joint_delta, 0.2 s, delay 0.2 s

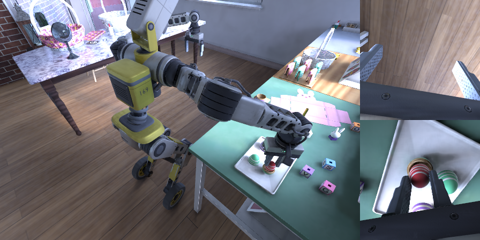R joints 59 133 -92 103 107 -62 -68, 87 -614 68, 0 1 -100, -54 84 1, 29. L joints 99 23 -87 78 97 -98 56, 505 99 194, 0 0 -100, 0 100 0, 110. Torso joints 298. Base. Camera -409 -605 652, 53 50 -69, 66 -75 -4

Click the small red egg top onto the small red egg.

R503485472499484530511518 B500500500
